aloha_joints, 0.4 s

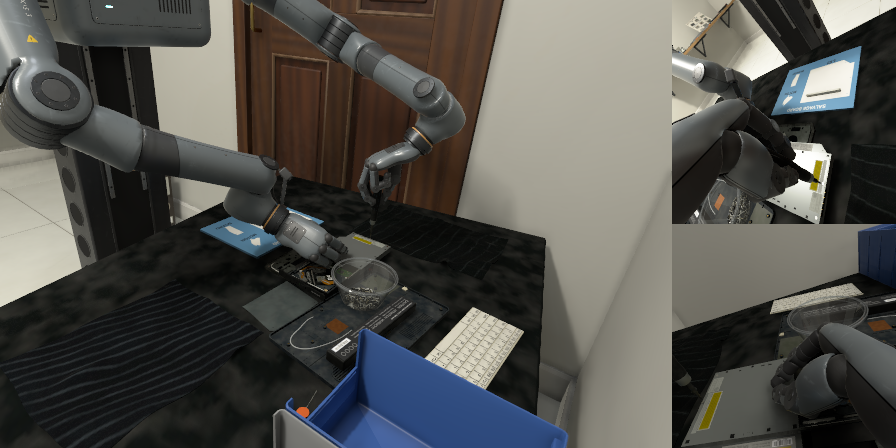R joints 35 13 -81 75 150 44 -26, 470 158 533, 25 74 -63, 95 -32 1, 0, tips 17 43 122, 24 54 125, 6 44 71, -13 41 63. L joints 37 51 -47 76 101 -93 -116, 483 276 626, -2 -6 -100, 73 68 -6, 8, tips 16 -34 123, 25 -58 124, 6 -59 124, -14 -43 56. Torso joints 526. Base. Camera 883 -468 960, -50 74 -44, 81 59 7
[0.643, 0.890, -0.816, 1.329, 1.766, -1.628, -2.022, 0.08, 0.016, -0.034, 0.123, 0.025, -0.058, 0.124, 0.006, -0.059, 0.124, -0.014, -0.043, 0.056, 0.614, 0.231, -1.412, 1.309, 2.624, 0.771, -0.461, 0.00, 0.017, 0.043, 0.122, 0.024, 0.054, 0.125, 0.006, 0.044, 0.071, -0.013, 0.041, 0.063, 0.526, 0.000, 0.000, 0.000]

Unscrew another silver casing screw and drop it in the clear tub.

[0.722, 0.827, -0.921, 1.305, 1.645, -1.776, -2.332, 0.00, 0.022, -0.070, 0.106, 0.023, -0.040, 0.116, 0.006, -0.040, 0.113, -0.013, -0.042, 0.057, 0.614, 0.229, -1.413, 1.304, 2.624, 0.769, -0.460, 0.00, 0.016, 0.043, 0.122, 0.024, 0.052, 0.124, 0.006, 0.044, 0.072, -0.013, 0.041, 0.063, 0.526, 0.000, 0.000, 0.000]
